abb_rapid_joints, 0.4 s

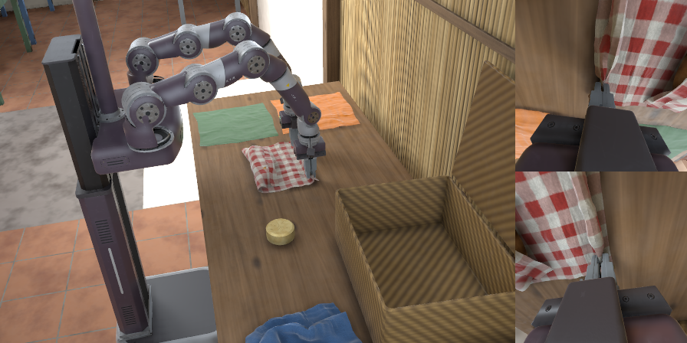R joints -11 80 -16 84 0 32 -78, 543 -93 27, 1 0 -100, 100 -1 1, 7. L joints -8 76 -8 81 -1 31 -83, 542 127 25, 0 1 -100, -100 2 1, 3. Torso joints 775. Base. Camera 181 -1540 1011, 11 83 -54, 98 -18 -8
T_ROB_R: MoveAbsJ [-11.2,80.4,-16.3,83.7,0.0,31.6,-78.0], vmax, fine, tool0;
T_ROB_R: g_MoveTo 7.4;
T_ROB_L: MoveAbsJ [-7.6,75.9,-7.9,80.7,-0.8,31.4,-83.0], vmax, fine, tool0;
T_ROB_L: g_MoveTo 3.1;
Set_torso [774.8];
Set_base [0.0,0.0,0.0];

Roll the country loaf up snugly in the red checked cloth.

T_ROB_R: MoveAbsJ [-11.4,74.7,-16.1,89.0,-0.1,31.9,-77.7], vmax, fine, tool0;
T_ROB_R: g_MoveTo 4.8;
T_ROB_L: MoveAbsJ [-7.7,70.1,-7.4,86.0,-0.8,31.6,-82.8], vmax, fine, tool0;
T_ROB_L: g_MoveTo 2.1;
Set_base [0.1,-0.2,0.0];
